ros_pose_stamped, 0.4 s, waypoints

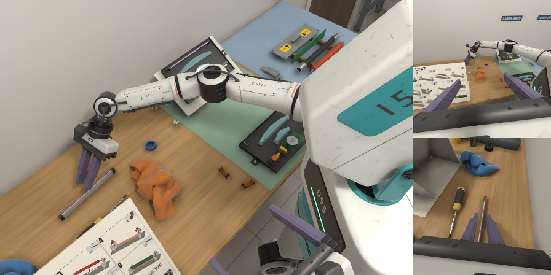R 724 -254 70, 41 48 -78, 75 -66 -1, 25. L 307 74 390, 44 -75 -50, -82 -56 13, 128. Base. Camera 384 277 963, -3 -60 -80, -100 8 -2
right_pose: {position: {x: 0.7240, y: -0.2536, z: 0.0700}, orientation: {x: -0.859, y: -0.388, z: -0.303, w: 0.141}}
right_gripper: {position: 0.0249}
left_pose: {position: {x: 0.3069, y: 0.0742, z: 0.3905}, orientation: {x: 0.780, y: -0.373, z: 0.415, w: 0.282}}
left_gripper: {position: 0.1280}
base: {forward: 0.0000, left: 0.0000, turn_left: 0.000}

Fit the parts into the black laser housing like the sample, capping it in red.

right_pose: {position: {x: 0.7292, y: -0.2525, z: 0.0243}, orientation: {x: -0.865, y: -0.374, z: -0.307, w: 0.132}}
left_pose: {position: {x: 0.3070, y: 0.0742, z: 0.3905}, orientation: {x: 0.780, y: -0.373, z: 0.414, w: 0.282}}
base: {forward: -0.0001, left: 0.0000, turn_left: 0.000}
